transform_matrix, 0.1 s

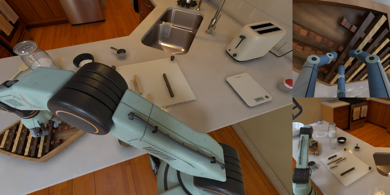R 333 581 52, 0 20 -98, 3 98 20, 38, tips 0 -20 147, 26 15 147, -26 16 146. Base. Camera 37 190 596, 49 -15 -86, -30 -96 0
matrix: -1.000 0.027 -0.003 0.333 0.026 0.979 0.201 0.581 0.008 0.201 -0.980 0.052; gripper: 0.038; thumb: 0.000 -0.020 0.147; index: 0.026 0.015 0.147; middle: -0.026 0.016 0.146
base: 0.000 0.000 0.000

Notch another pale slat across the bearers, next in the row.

matrix: -1.000 0.027 -0.003 0.332 0.026 0.979 0.201 0.581 0.008 0.201 -0.980 0.063; index: 0.026 0.016 0.147
